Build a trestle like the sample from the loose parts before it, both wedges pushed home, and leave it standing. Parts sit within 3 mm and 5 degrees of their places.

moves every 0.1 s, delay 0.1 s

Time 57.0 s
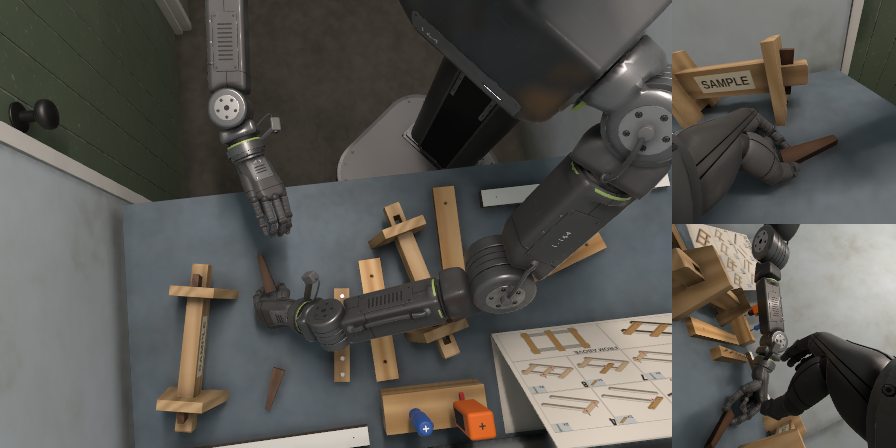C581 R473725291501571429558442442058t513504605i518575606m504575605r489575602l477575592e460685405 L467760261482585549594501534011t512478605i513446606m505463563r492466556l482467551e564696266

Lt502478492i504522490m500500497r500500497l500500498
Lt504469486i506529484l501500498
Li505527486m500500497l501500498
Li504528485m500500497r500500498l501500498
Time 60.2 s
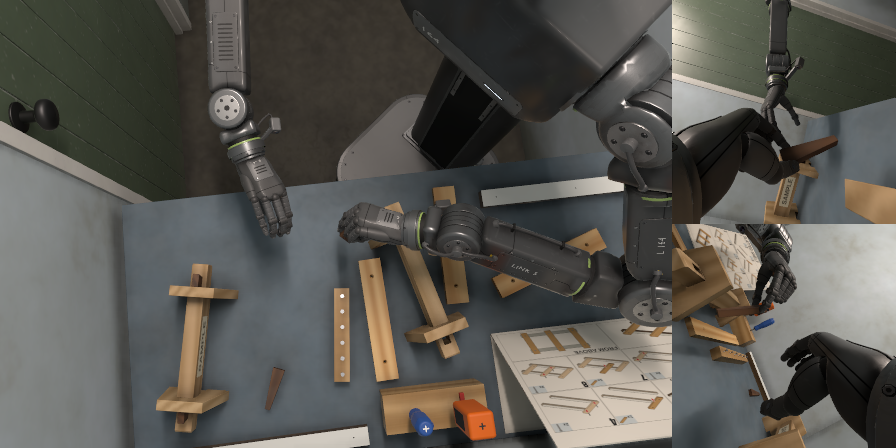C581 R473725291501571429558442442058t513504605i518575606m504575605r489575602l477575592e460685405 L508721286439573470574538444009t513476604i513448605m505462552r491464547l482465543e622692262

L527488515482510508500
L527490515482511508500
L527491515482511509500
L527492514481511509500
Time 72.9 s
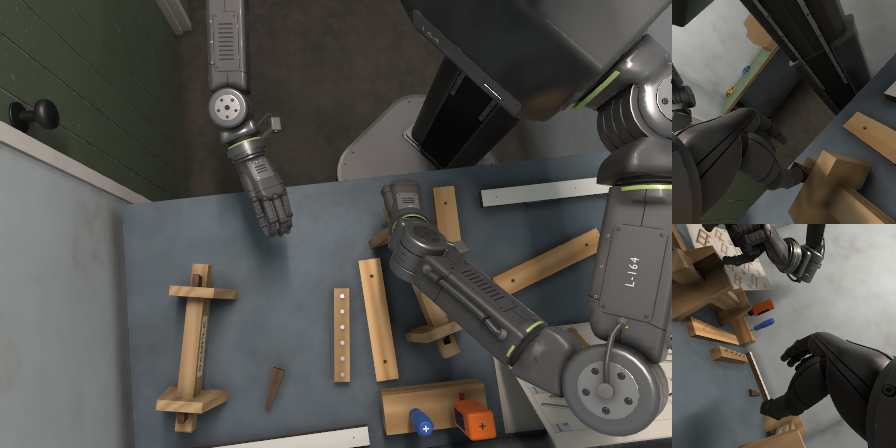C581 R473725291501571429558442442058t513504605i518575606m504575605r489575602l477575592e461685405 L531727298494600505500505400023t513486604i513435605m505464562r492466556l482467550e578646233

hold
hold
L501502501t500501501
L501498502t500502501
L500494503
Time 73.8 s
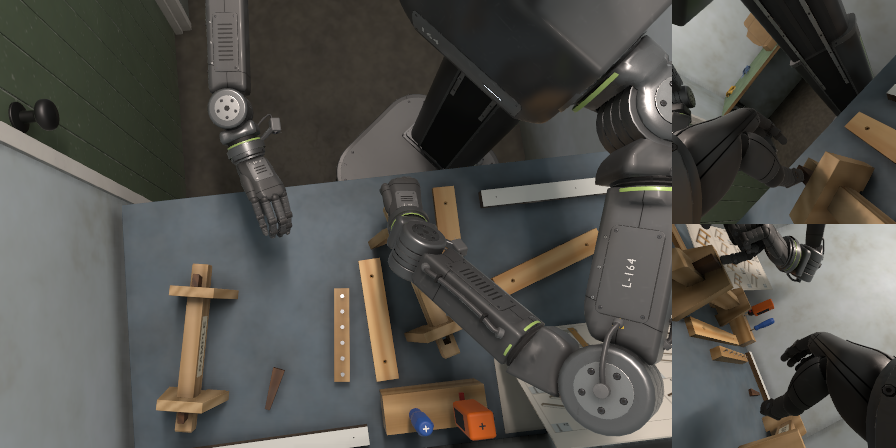C581 R473725291501571429558442442058t513504605i518575606m504575605r489575602l477575592e460685405 L530727300494600505500505400025t513487605i513435605m505464562r492466556l482467550e576646233

L500513502
L501515500
L501515500
L501513500
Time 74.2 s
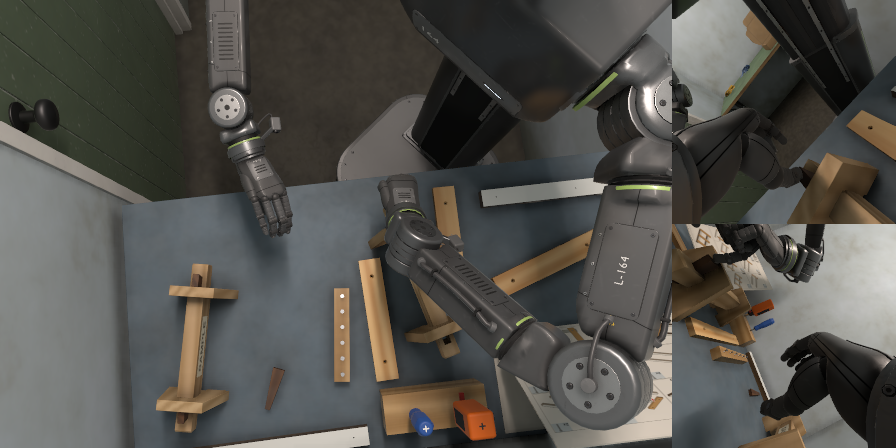C581 R473725291501571429558442442058t513504605i518575606m504575605r489575602l477575592e461685405 L529730301494600505500505400023t512485604i513435605m505464562r492466556l482467550e575649234

L501509500t501502501
Lt500501501
Lt500501501
hold
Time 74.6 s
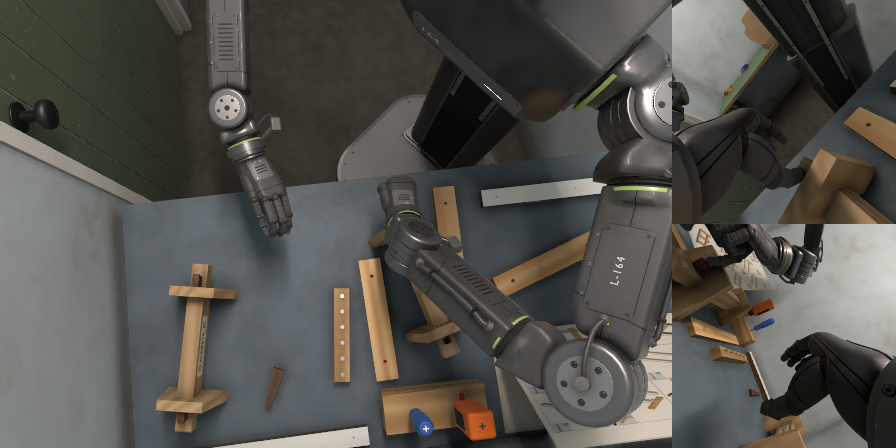C581 R473725291501571429558442442058t513504605i518575606m504575605r489575602l477575592e461685405 L529732301494600504500504400023t513486604i513435605m505464562r492466556l482467550e575650234

hold
L500493502t500507500i500495500e498495500
L499482504500500500500t500508500e498485498
L497469505500498501500t500507500e498476498
L496462504499496502500t500501500e504474497
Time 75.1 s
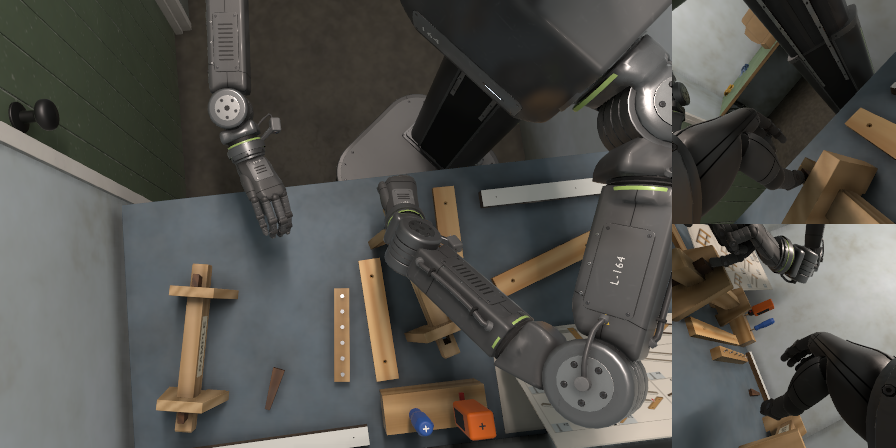C581 R473726291501571429558442442058t513504605i518575606m504575605r489575602l477575592e461685405 L529730301494600504500504400030t513491605i513432605m505464562r492466556l482467550e574648234

L490469494497491503500e507476497
L484480483496485504500t500498500e511481497
L477493471495482506500e513490496
Re500500500 L473500464495480506500e517500497
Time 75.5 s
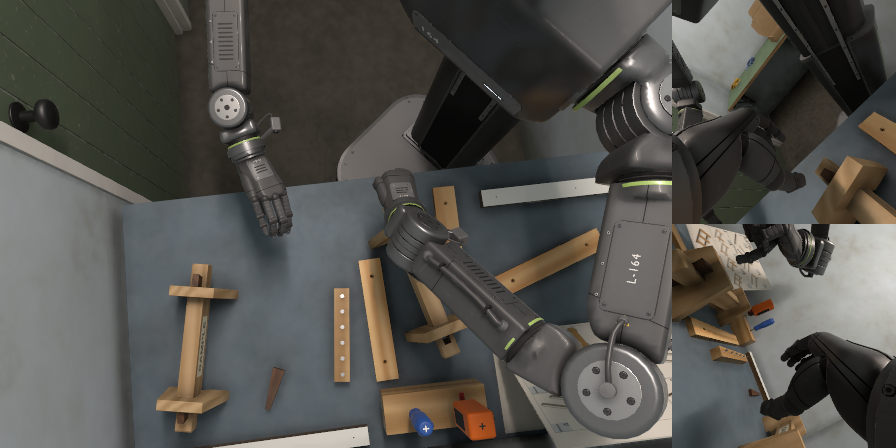C581 R473725291501571429558442442058t513504605i518575606m504575605r489575602l477575592e460685405 L525720299490599500512501401032t513492605i513431605m505464562r492466556l482467550e577638232

L470505460495480507500e514505498
L470508457494479506500
L468510456494479507500
L467512454494479507500
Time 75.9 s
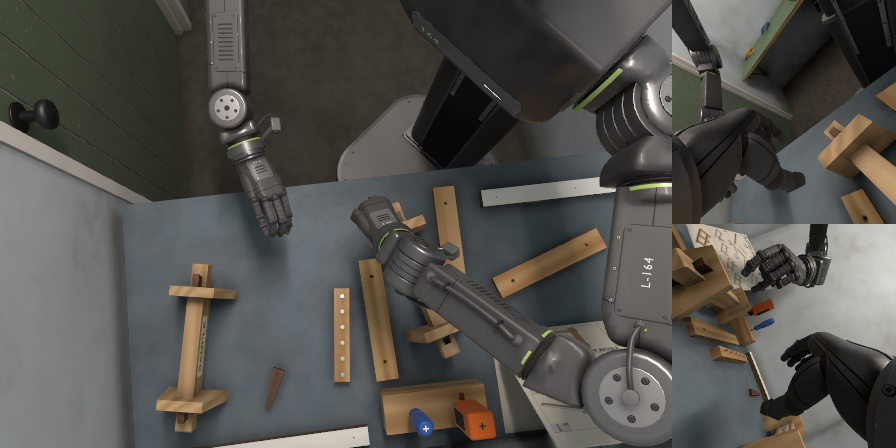C581 R473725291501571429558442442058t513504605i518575606m504575605r489575602l477575592e461685405 L514721285484598491535497406031t513491605i513431605m505464562r492466556l482467550e581639232

L466514453494480507500
L466516452493480507500
L466517452493480507500e490510502
L466518452493479507500
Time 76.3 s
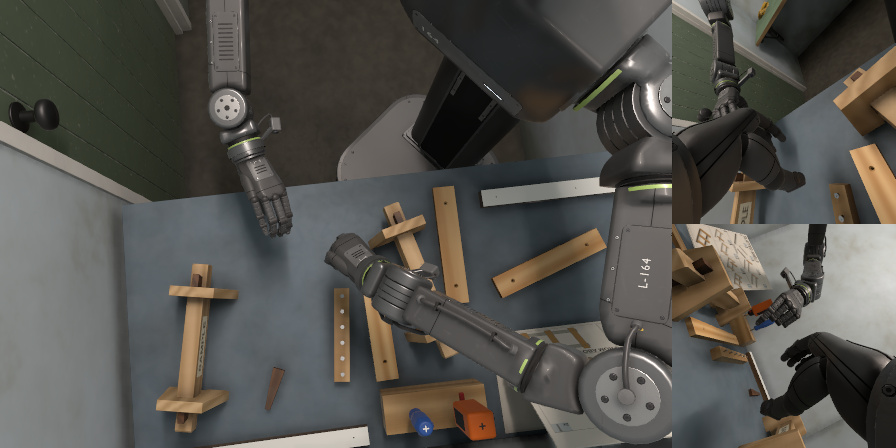C581 R473725291501571429558442442058t513504605i518575606m504575605r489575602l477575592e461685405 L504725270481596481554495416031t513491605i513431605m505464562r492466556l482467550e580642232

L466519452494479507500
L466520452494479507500
L466521452493479507500
L467523452493479507500
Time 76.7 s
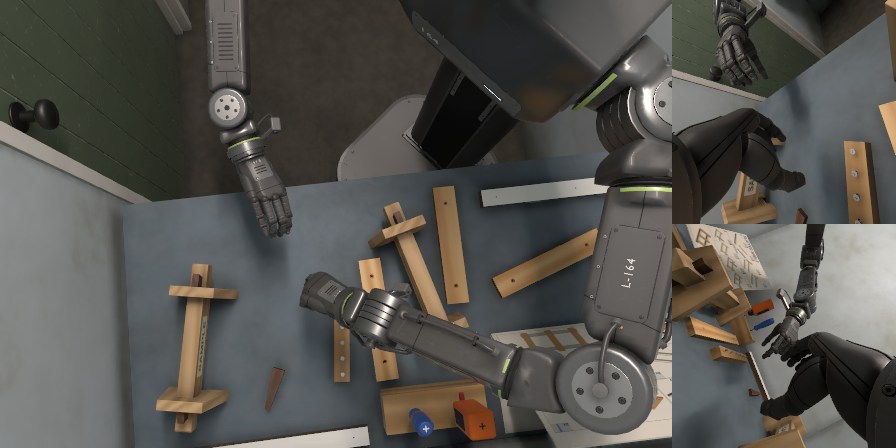C581 R473725291501571429558442442058t513504605i518575606m504575605r489575602l477575592e460685405 L491733251480593469575494434031t513491605i513431605m505464562r492466556l482467550e576651234

L467525452493479507500
L468527453493480507500
L469528455493480507500
L473530459494481507500
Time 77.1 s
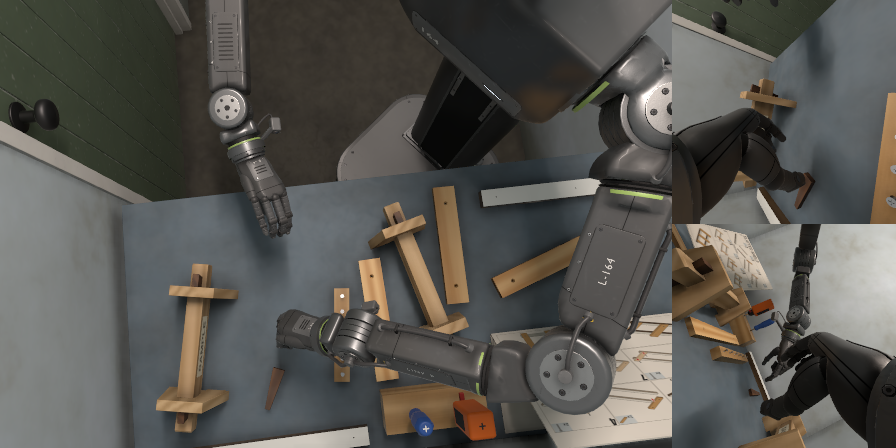C581 R473725291501571429558442442058t513504605i518575606m504575605r489575602l477575592e460685405 L480741235482589457589496454031t513491605i513431605m505464562r492466556l482467550e570664239

L480528469495484506500
L487525479496487505500
L493516489497492503500
hold
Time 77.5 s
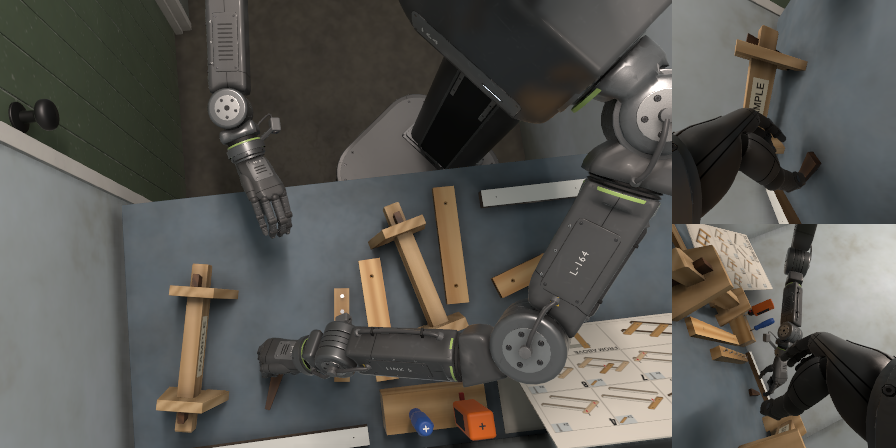C581 R473725291501571429558442442058t513504605i518575606m504575605r489575602l477575592e460685405 L473749224485586451595499470031t513491605i513431605m505464562r492466556l482467550e565673244

L500503499
hold
L501500501
hold
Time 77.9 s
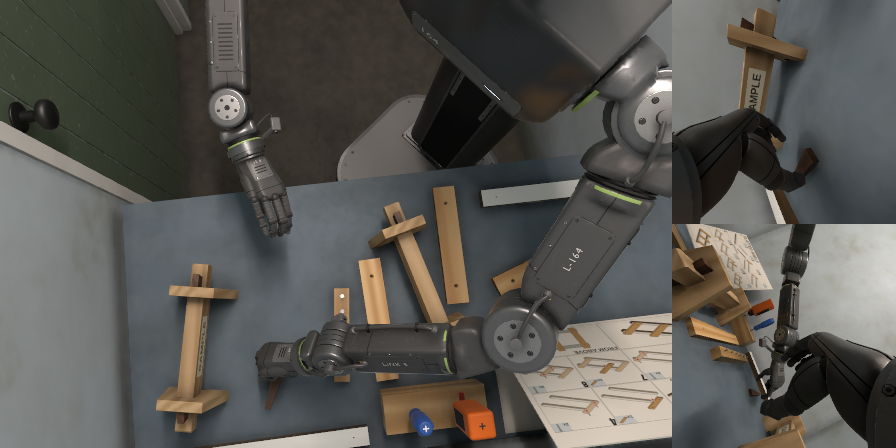C581 R473725291501571429558442442058t513504605i518575606m504575605r489575602l477575592e460685405 L472751223486585449596500473031t513491605i513431605m505464562r492466556l482467550e564675247

L501504500t500496500i500505500
L501514497
L501522495t500496500i500505500
L501523494t500496500i500505500
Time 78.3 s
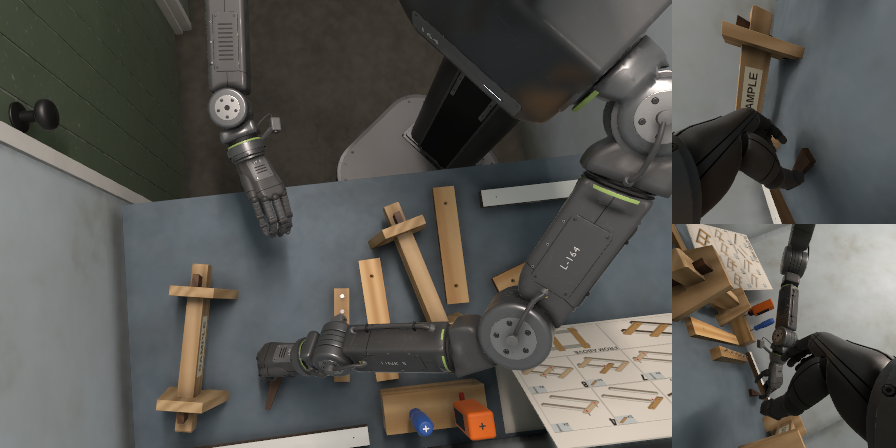C581 R473725291501571429558442442058t513504605i518575606m504575605r489575602l477575592e460685405 L472755222486585449596500473025t513488605i513435605m505464562r492466556l482467550e562677249

L500517495t500496500i500504500
L500509497t500496500i500504500
Lt500496500i500504500
Lt500495500i500504500
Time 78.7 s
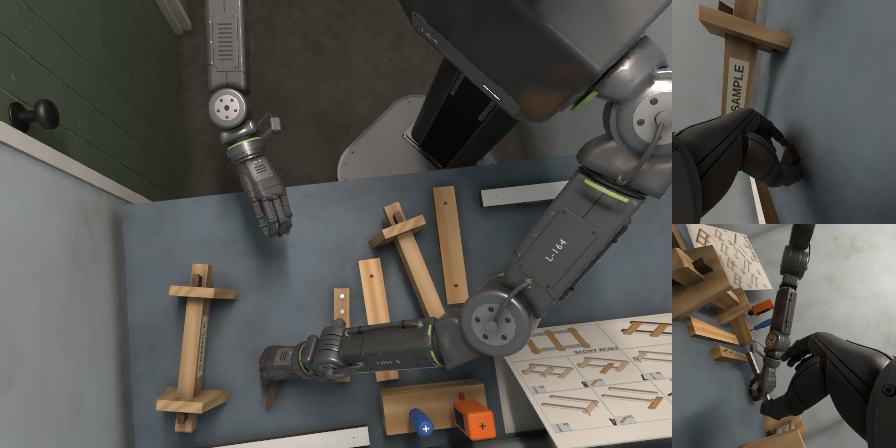C581 R473725291501571429558442442058t513504605i518575606m504575605r489575602l477575592e460685405 L472760220486585449596500473019t513484605i513440605m505464562r492466556l482467550e559678251

Lt500495500i500504500
Lt500495500i500504500
Lt500495500i500504500
Lt500495500i500504500
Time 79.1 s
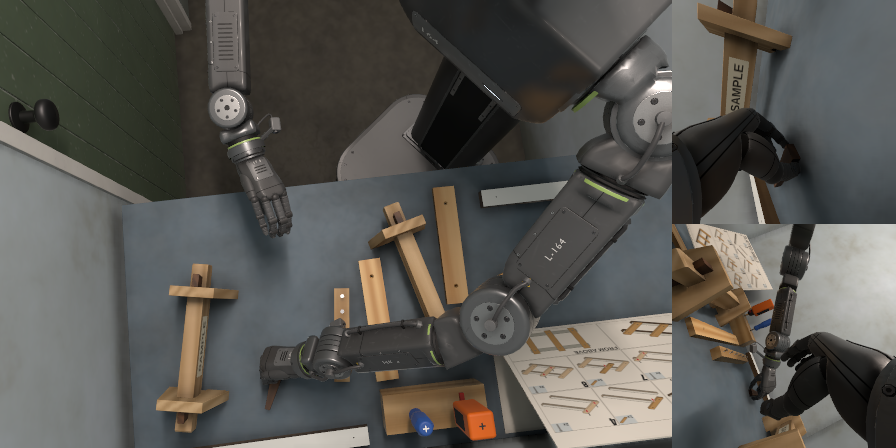C581 R473725291501571429558442442058t513504605i518575606m504575605r489575602l477575592e460685405 L472760220486585449596500473012t513478605i513444605m505464562r492466556l482467550e558678252

Lt500495499i500505499
Lt501483494i502516494m500500498r500500498l500500498
Lt503473488i505526488m500500497
Lt503471486i505528486r500500497l501500498
Lt503470487i505528487m500500497l501499498
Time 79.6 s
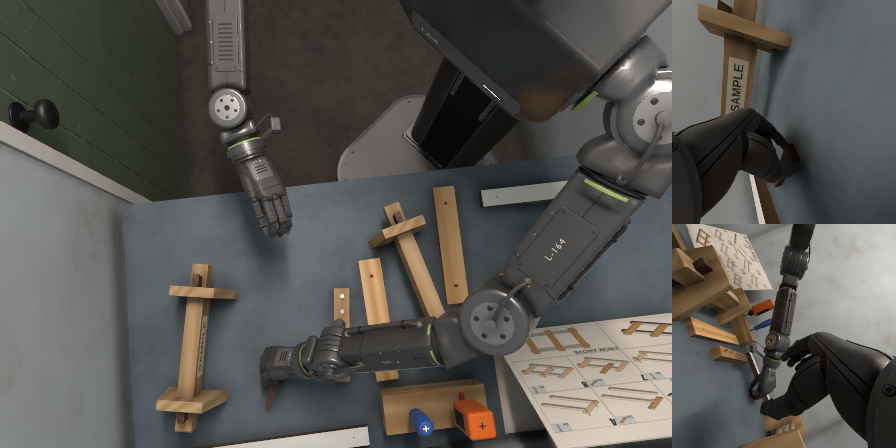C581 R473725291501571429558442442058t513504605i518575606m504575605r489575602l477575592e460685405 L472760220486585449596500473008t513476604i513446605m505464561r492466554l482467548e558678252

Lt503471487i505528486r500500498
Lm500500497r500500498l500500498
Lr500500498l500500498
L502497501
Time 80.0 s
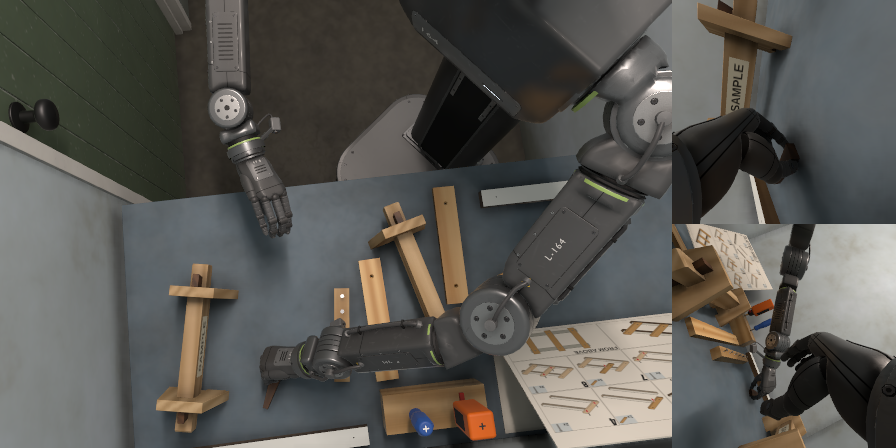C581 R473725291501571429558442442058t513504605i518575606m504575605r489575602l477575592e460685405 L472760220486585449596500473007t512475604i514446605m505464557r492466551l482466546e558678252

L502488501t505471487i504529486m500500498r500500498l500499498
L502476501501500501500
L506462502504497504500
L511453502507493508500m500499498r500499498l500499499
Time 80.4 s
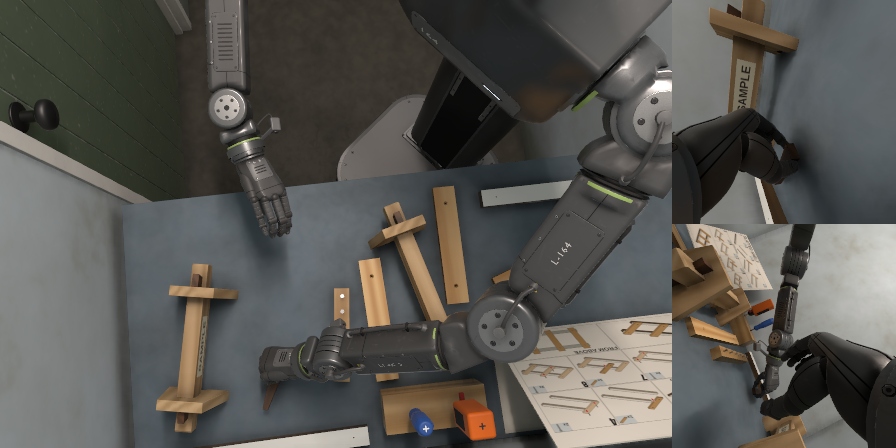C581 R473725291501571429558442442058t513504605i518575606m504575605r489575602l477575592e461685405 L472754221485585450597502474007t512475604i514446605m505464555r492466549l482465544e563676248

L517450502510490512500
L521452502512489514500
L524456502513488515500
L526461502513488515500e547502494
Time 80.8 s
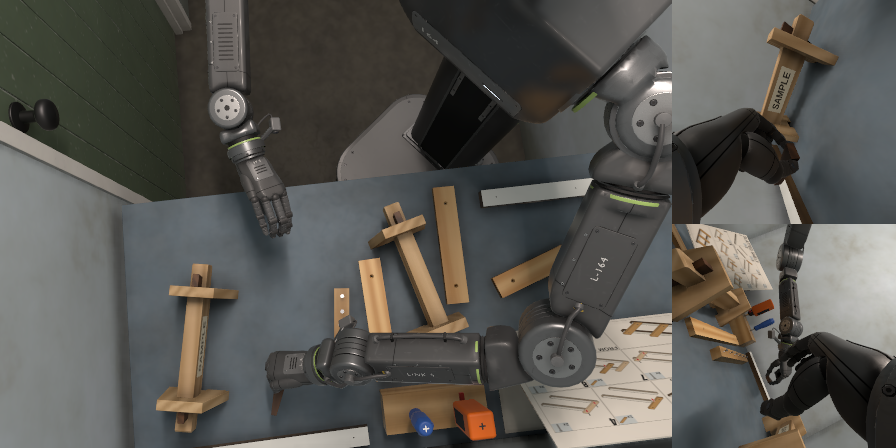C581 R473725291501571429558442442058t513504605i518575606m504575605r489575602l477575592e461685405 L477740221479588457598516485008t512475604i514446605m505463553r492465547l482465543e575675243

L527465503513487515500t505471487r500499499
L528468503513488515500
L530471504513488515500
L530473503513488515500
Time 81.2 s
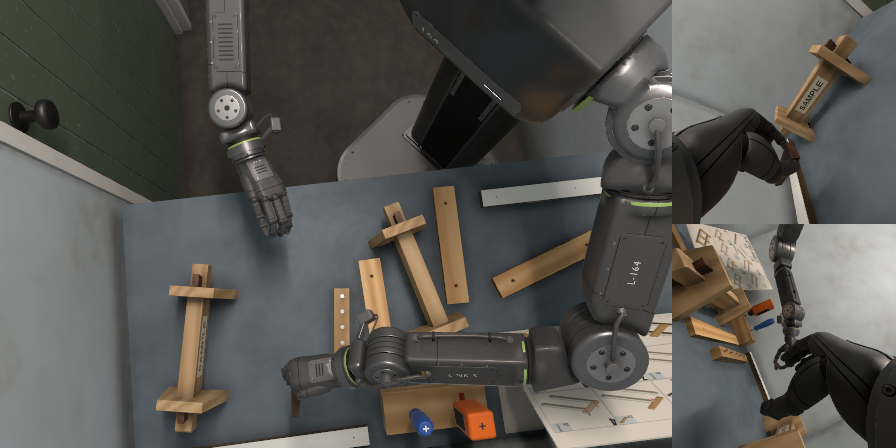C581 R473725291501571429558442442058t513504605i518575606m504575605r489575602l477575592e461685405 L485728223469589467594533503008t513475604i514446605m505463553r492465547l482465543e591677242

L531475504513487514500
L531477504513487514500
L531478505513487515500
L531479505514488515500
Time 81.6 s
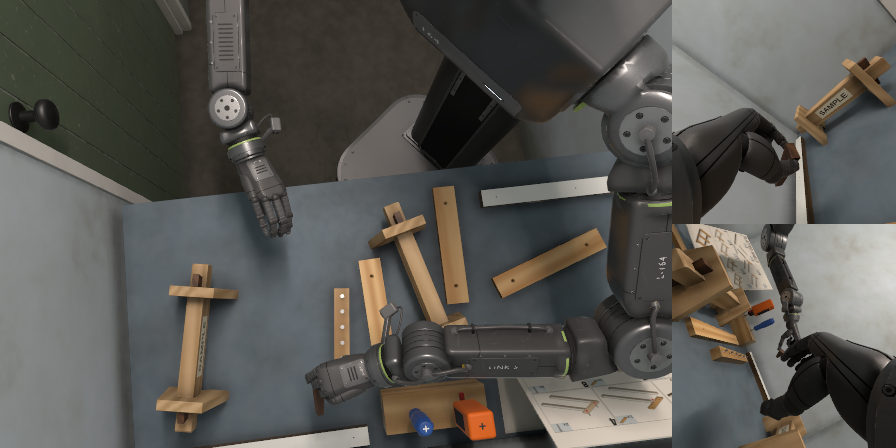C581 R473725291501571429558442442058t513504605i518575606m504575605r489575602l477575592e461685405 L495719224459588475586546522008t513475604i514446605m505463553r492464547l482465543e606680245

L531481505514488515500
L532482505513488515500
L532484505513487515500
L532484505513487515500
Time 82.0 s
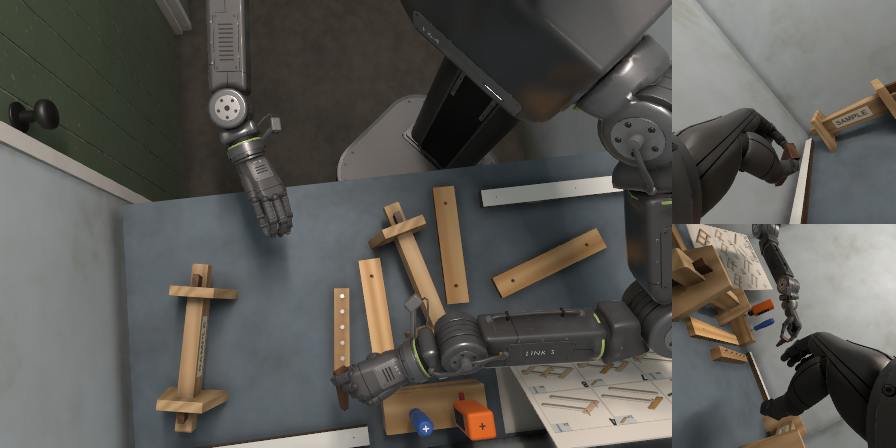C581 R473725291501571429558442442058t513504605i518575606m504575605r489575602l477575592e461685405 L505712226447583482572555542008t513475604i514446605m505463553r492464547l482465543e618683251

L532486505513487515500e530510527
L531487505513488515500e528510530
L531488506513488514500
L531489506514488514500
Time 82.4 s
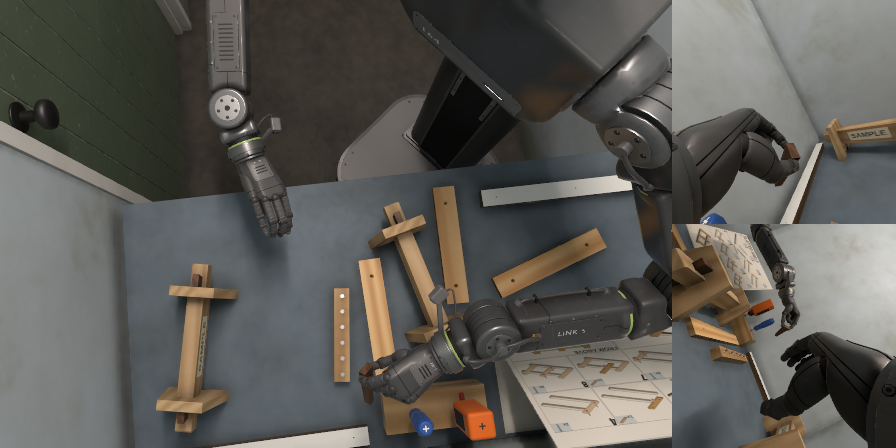C581 R473725291501571429558442442058t513504605i518575606m504575605r489575602l477575592e461685405 L515707227436575486555559560008t513475604i513446605m505463553r492464547l482465543e629686260

L532490506513487515500
L532492506513487515500
L532493506513487515500
L532494506513487514500
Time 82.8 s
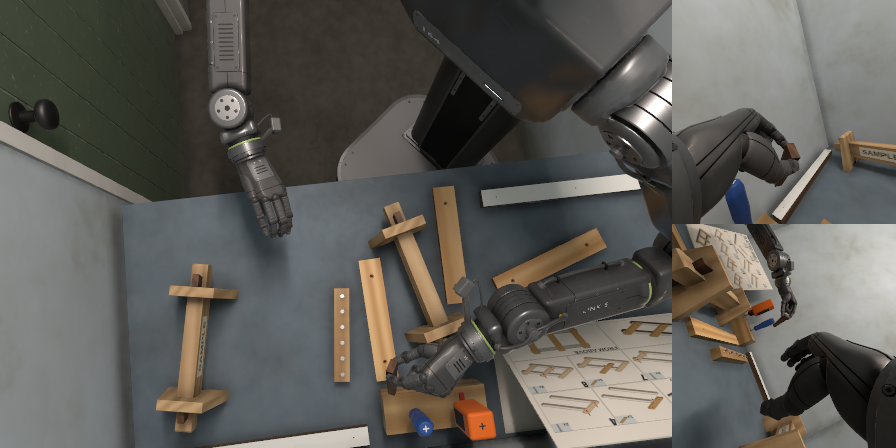C581 R473725291501571429558442442058t513504605i518575606m504575605r489575602l477575592e461685405 L526703230424564486533555577008t513475604i513446605m505463553r492464547l482465543e638692278

L531496506514487514500
L531497507514487515500
L530498507513487515500
L530500507513487515500
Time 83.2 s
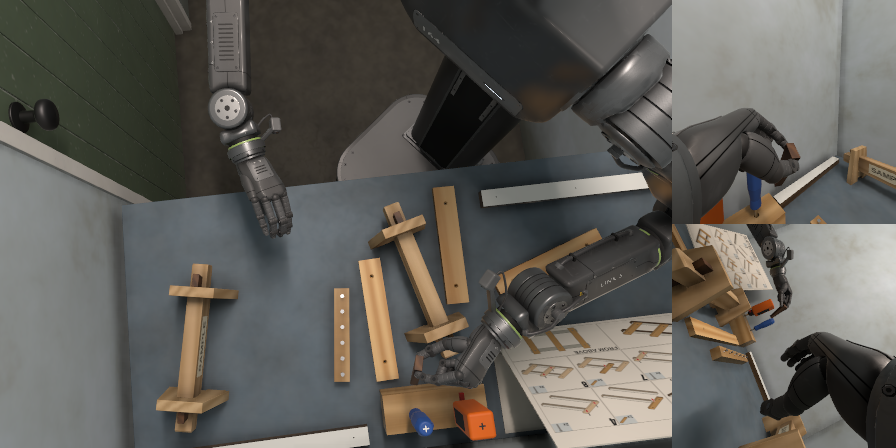C581 R473725291501571429558442442058t513504605i518575606m504575605r489575602l477575592e461685405 L535701231417554485515547587008t513475604i513446605m505463553r492464547l482465543e641695290

L529502507513487514500
L529504508513487514500
L528506508513487514500
L527508508513487514500
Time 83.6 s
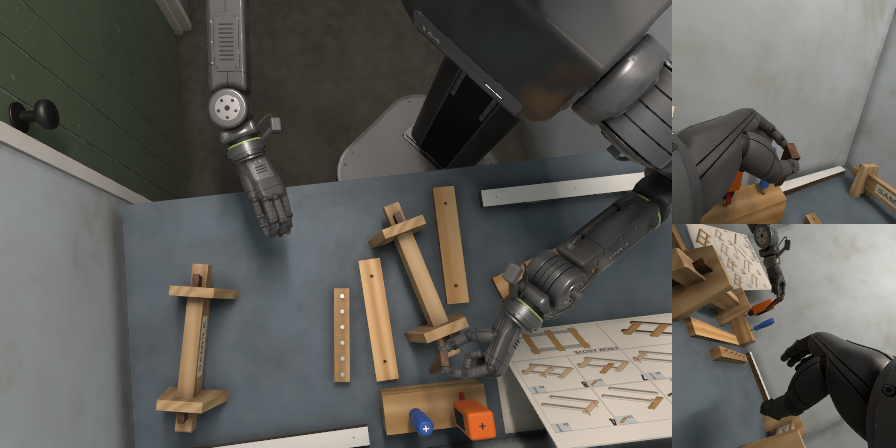C581 R473725291501571429558442442058t513504605i518575606m504575605r489575602l477575592e461685405 L545701233412543479494534594008t513475604i513446605m505463553r492464547l482465543e641697308

L525511509513487515500
L524516509513488515500
L521523509512488514500
L517529509511489513500
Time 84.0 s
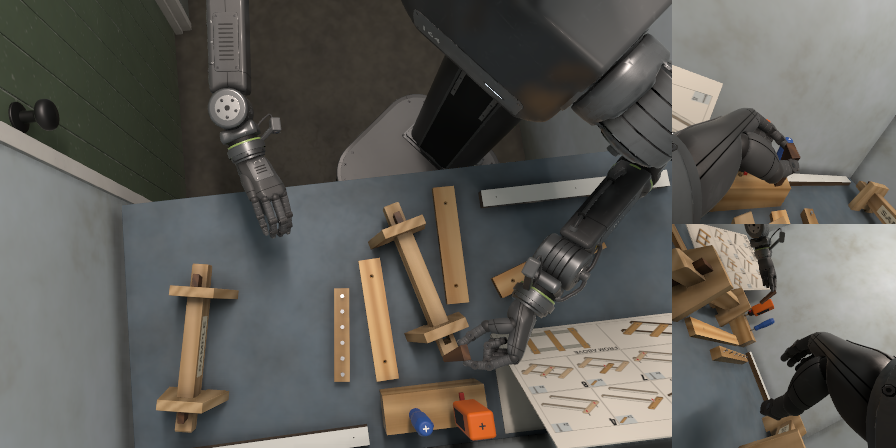C581 R473725291501571429558442442058t513504605i518575606m504575605r489575602l477575592e461685405 L554706236409530471474515595008t513475604i513446605m505463553r492464547l482465543e635698329

L512531508510490511500
L507529507508493509500
L504520505505496505500
hold
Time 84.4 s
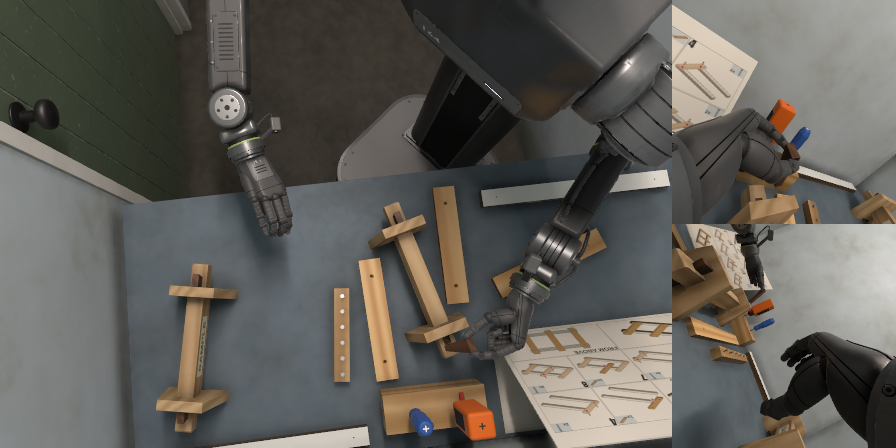C581 R473725291501571429558442442058t513504605i518575606m504575605r489575602l477575592e461685405 L557715239409523465464502593008t513475604i513446605m505463553r492464547l482465543e627699338

hold
hold
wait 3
L500500499
hold
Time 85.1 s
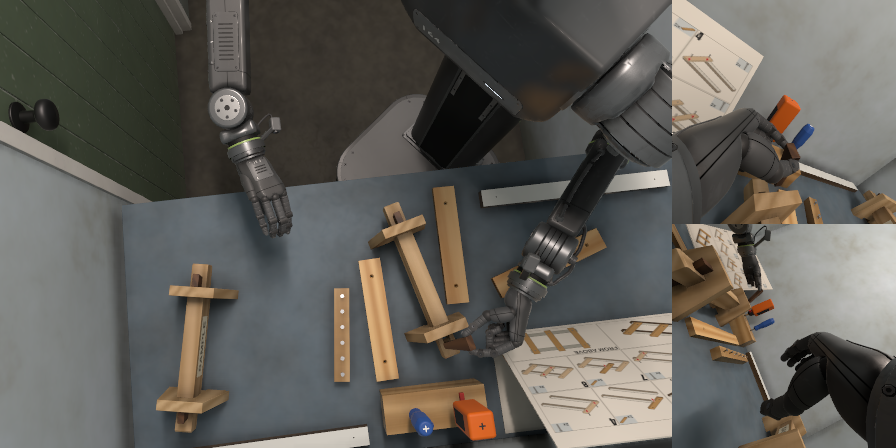C581 R473725291501571429558442442058t513504605i518575606m504575605r489575602l477575592e461685405 L557716239409523464464501593008t513475604i513446605m505463553r492464547l482465543e627699339

hold
L501499500
hold
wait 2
L500507502
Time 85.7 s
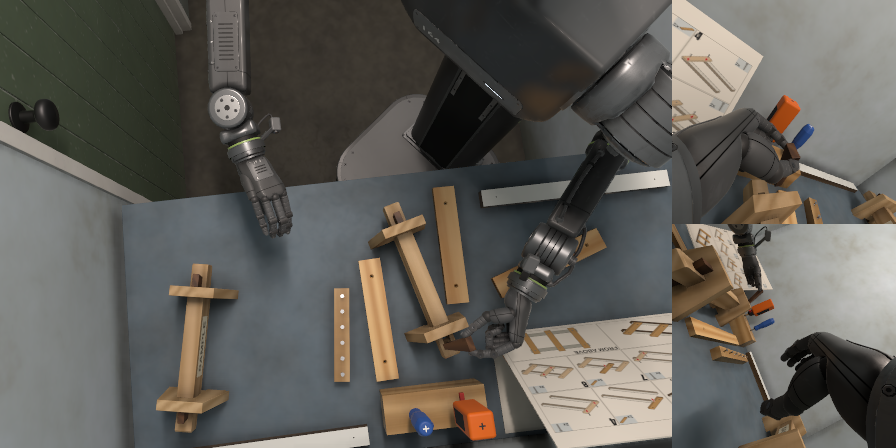C581 R473725291501571429558442442058t513504605i518575606m504575605r489575602l477575592e461685405 L557716238409523464464501593008t513475604i513446605m505463553r492464547l482465543e627699338

L499513504500501500500
L499516505
L500515504
L502512503
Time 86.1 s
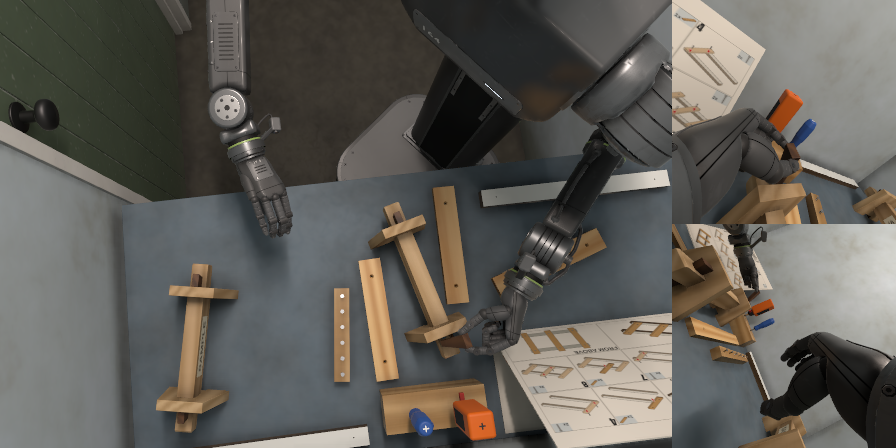C581 R473725291501571429558442442058t513504605i518575606m504575605r489575602l477575592e461685405 L556720239409523465465501593008t513475604i513446605m505463553r492464547l482465543e626700339

L504509502
L506506502
L506505502
L506503502
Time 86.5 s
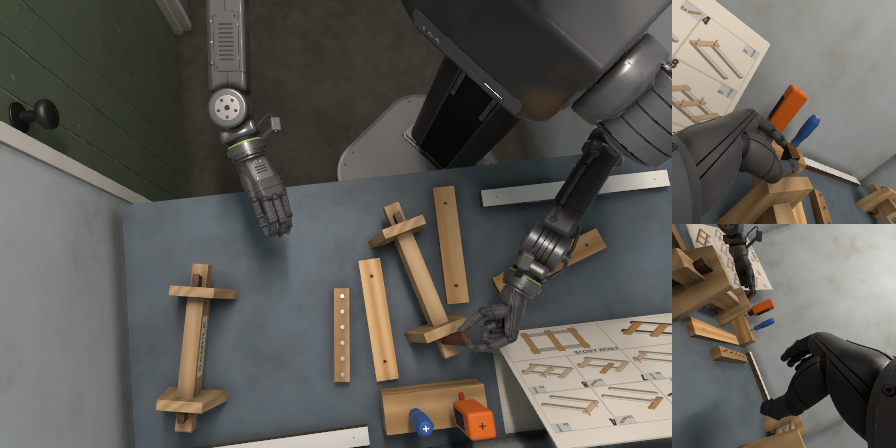C581 R473725291501571429558442442058t513504605i518575606m504575605r489575602l477575592e461685405 L557723240409523465465501594008t513475604i513446605m505463553r492464547l482465543e626700339

L505502502
L505501502
L504501501
L502500500501500498500
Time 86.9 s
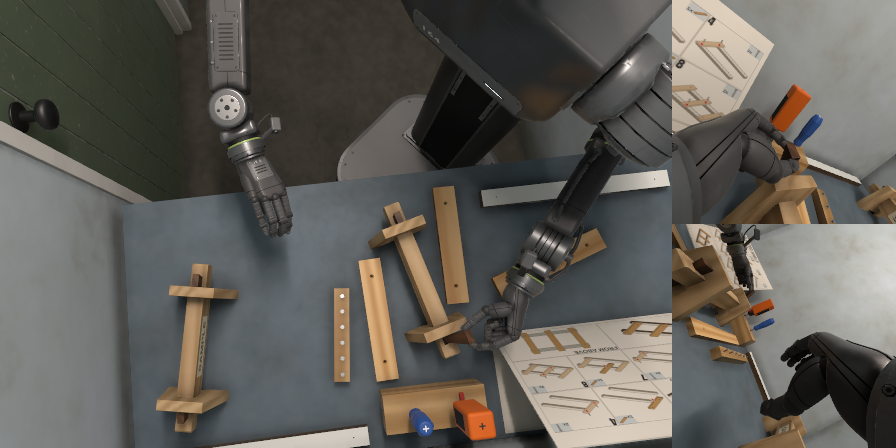C581 R473725291501571429558442442058t513504605i518575606m504575605r489575602l477575592e461685405 L559724241409523465465501594008t513475604i513446605m505463553r492464547l482465543e627699340

L500499499502500496500
L497497498503501492500
L494496496505501488500e507502489
L491496495506500485500e507504484
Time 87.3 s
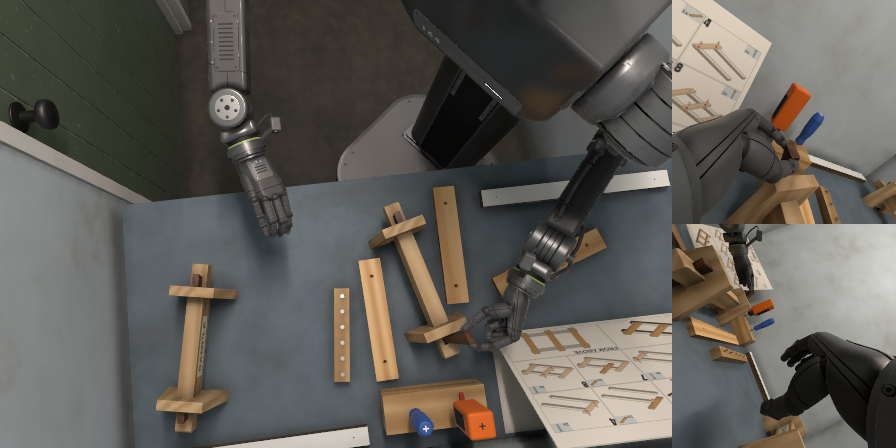C581 R473725291501571429558442442058t513504605i518575606m504575605r489575602l477575592e461685405 L558724240410529466465501594008t513475604i513446605m505463553r492464547l482465543e628699339

L491496495506500485500e505505483
L491497496505500485500e503506482
L492498496505500487500e504506480
L493501498503500489500e503504483
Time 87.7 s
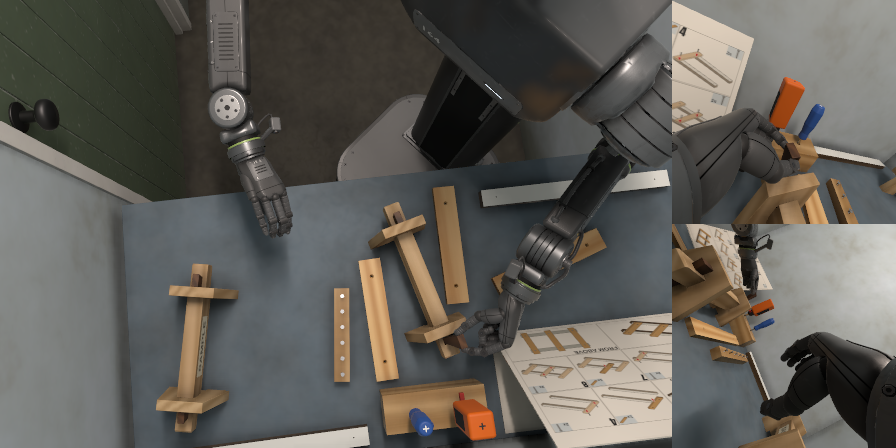C581 R473725291501571429558442442058t513504605i518575606m504575605r489575602l477575592e460686405 L555723239418548469465501594008t514475604i514447605m505463553r492464547l482465543e630701332

L495503498501500493500t502472488r500499500e502503487
L497503499500500496500e501502493
hold
hold
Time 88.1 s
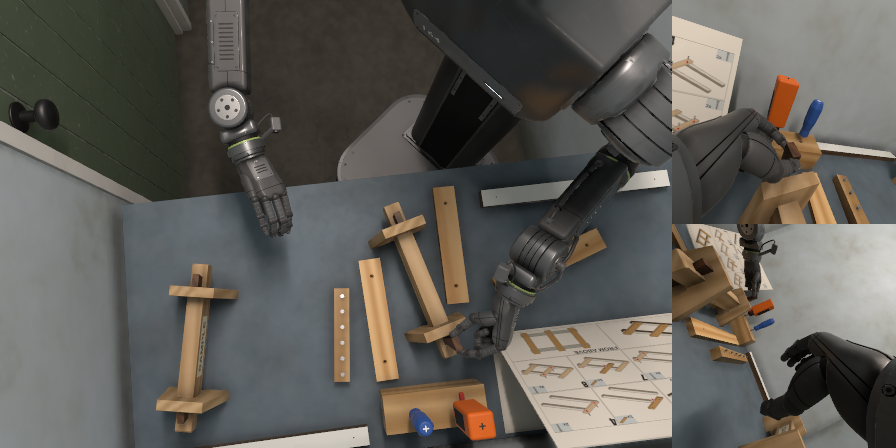C581 R473725291501571429558442442058t513504605i518575606m504575605r489575602l477575592e461685405 L554724238421553470465502594008t515475604i514447605m505463553r492464547l482465543e630701329

hold
L500503501498500499500
L500503502496500498500e498500504
L500505502495500497500
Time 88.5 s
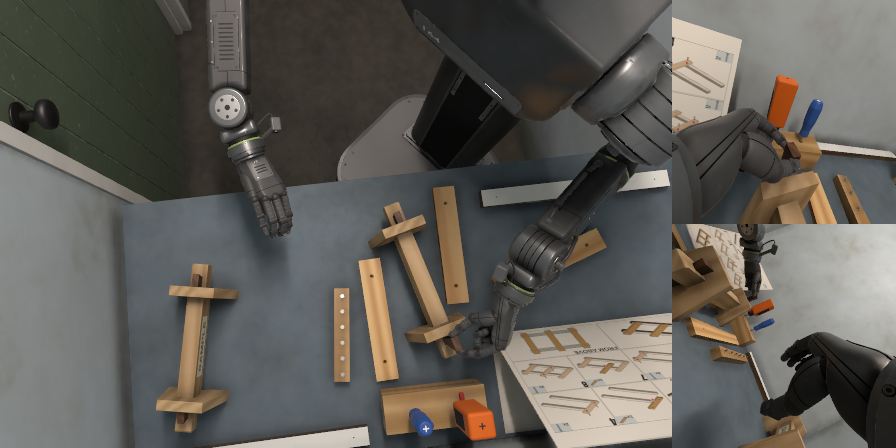C581 R473725291501571429558442442058t513504605i518575606m504575605r489575602l477575592e460686405 L553724238422554469465504594008t515475604i514447605m505463553r492464547l482465543e630701329

L500506502495500497500e498500503
hold
hold
Lt499472488i505529485
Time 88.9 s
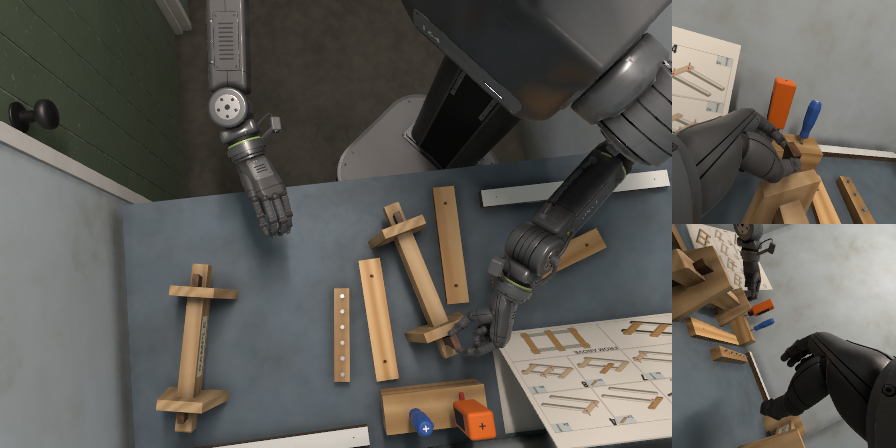C581 R473725292501571429558442442058t513504605i518575606m504575605r489575602l477575592e460686405 L553724239423554466465510593008t516475604i514447605m505463553r492464547l482465543e630701330

hold
hold
L501500500500500500500
hold
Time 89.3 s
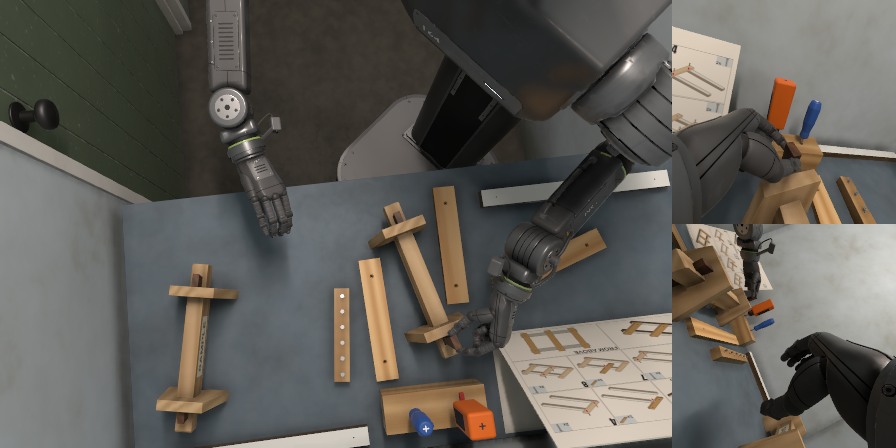C581 R473725291501571429558442442058t513504605i518575606m504575605r489575602l477575592e460686405 L553724239423554466465510593008t516475604i513447605m505463553r492464547l482465543e630701330

hold
Lt498472488
L501500500
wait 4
L501500500
hold
hold
hold
Lt498482494i503519493
Lt500497499i501503499
Lt500501500i500499500
Lt500501500i500499500
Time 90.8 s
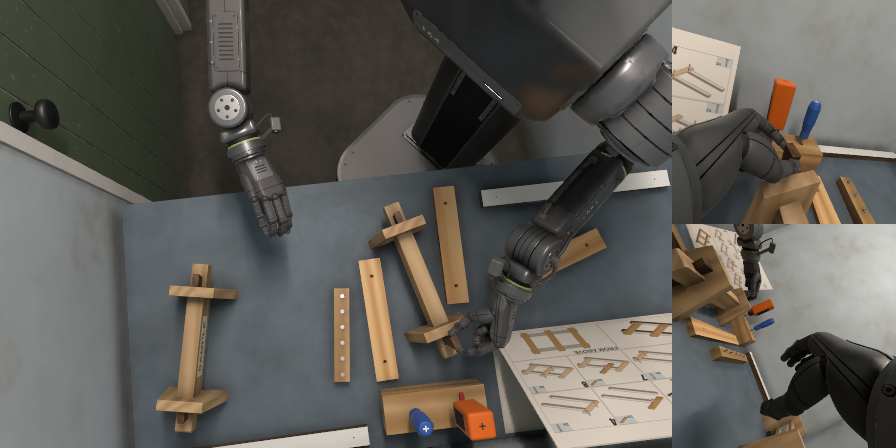C581 R473725291501571429558442442058t513504605i518575606m504575605r489575602l477575592e460686405 L553724238423554466465510593009t515476604i513446605m505463553r492464547l482465543e630701330

Lt500501500i500499500
Lt500502500i500498500
Lt499508500i500492500m500501503r500501502l500501502
Lt498509500i500491500m500500505r500501503
Lt498506500i500494500m500500505r500502506l501502504
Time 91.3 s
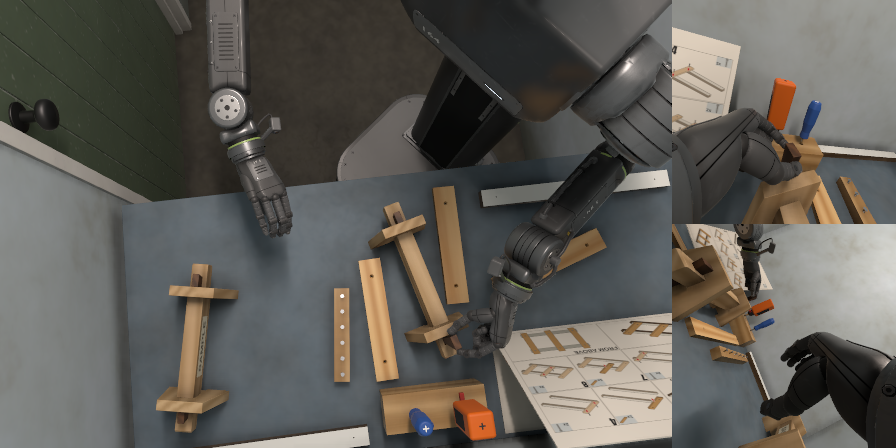C581 R473725291501571429558442442058t513504605i518575606m504575605r489575602l477575592e460686405 L553724238423554466465510593018t515482605i513440605m505463555r492464548l482465544e630701330

Lm500500505l500501503
Lt499500500m500500504r500500503l500500503
Lm500500503r500500502l500500502
Lm500500502l501501502
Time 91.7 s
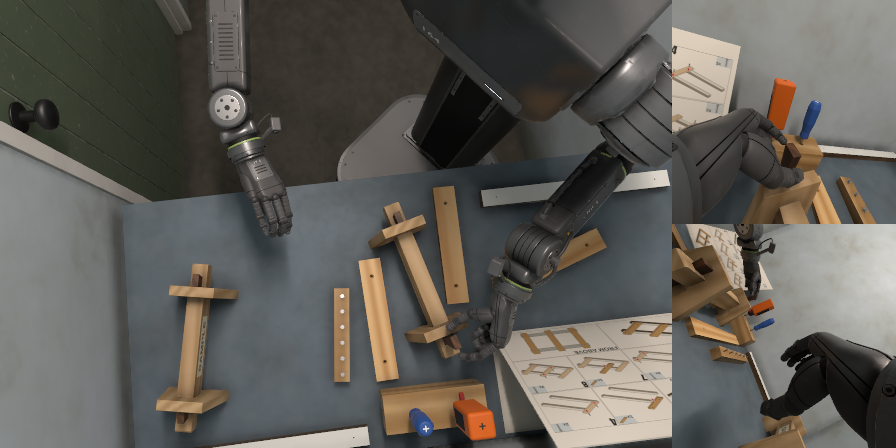C581 R473725291501571429558442442058t513504605i518575606m504575605r489575602l477575592e460686405 L553724238423554466465510593024t513486605i513436605m505463561r492466553l482466548e630701330

Lr500500502l501501502
L501496500
L500488500r500500501e507498493
L499482499e509498490
L498482498e507500488
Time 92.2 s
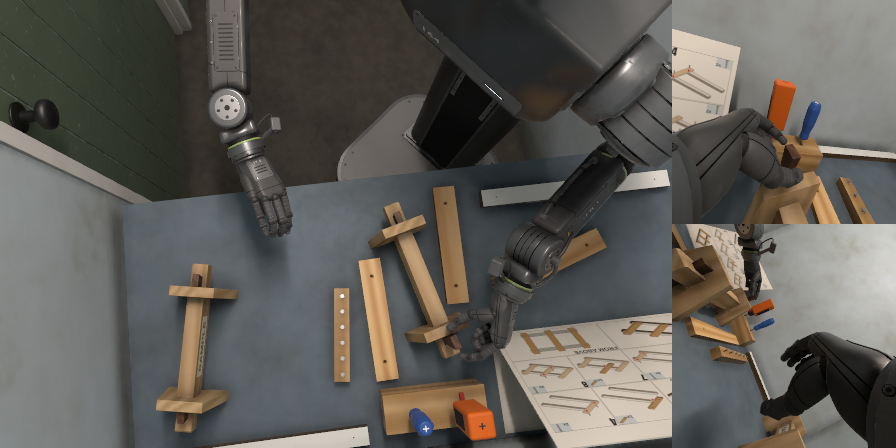C581 R473725291501571429558442442058t513504605i518575606m504575605r489575602l477575592e460685405 L553722238423554466465510593024t513486605i513436605m505463562r492466555l482467550e632701328

L497486496500502498500e507500484
L498491497499506493500e514497475
L498494498499510489500e522491466
L499497498499512486500e527487459
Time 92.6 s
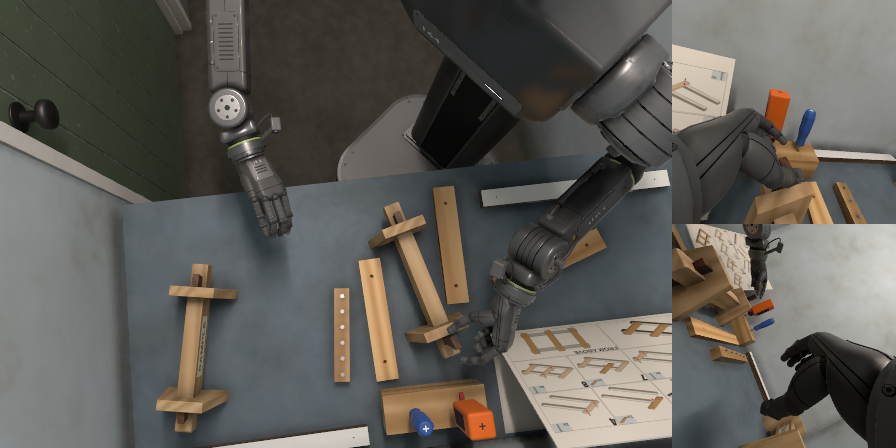C581 R473725291501571429558442442058t513504605i518575606m504575605r489575602l477575592e460686405 L552718237424556468468511594024t513486605i513436605m505463562r492466555l482467550e634701324

L500497499499513485500
L500498499499514484500
L500497499499514483500
L499498499499514483500
